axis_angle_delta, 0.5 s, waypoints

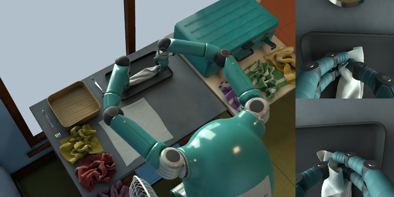R 652 -94 811, 8 1 -100, -100 2 -8, 0, tips 0 -20 143, 12 -10 142, -12 -8 142. L 659 141 813, 8 0 -100, 100 -1 8, 0, tips 0 9 145, 12 -2 145, -12 -5 147. Base. Camera -315 635 2466, 43 -29 -85, -53 -85 2

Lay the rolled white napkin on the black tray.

right position: -0.9 0.0 -0.2; rotation: 0.00 1.00 0.02 7.7; thumb: 0.0 1.1 -0.4; index: 0.0 -0.5 -0.3; middle: 0.0 -0.7 -0.4
left position: -1.0 0.0 -0.2; rotation: 0.00 1.00 0.00 7.9; gripper: 0.1; thumb: 0.0 -1.9 -1.0; index: 0.0 1.3 -0.7; middle: 0.0 1.7 -0.9
base: 0.0 0.0 0.0
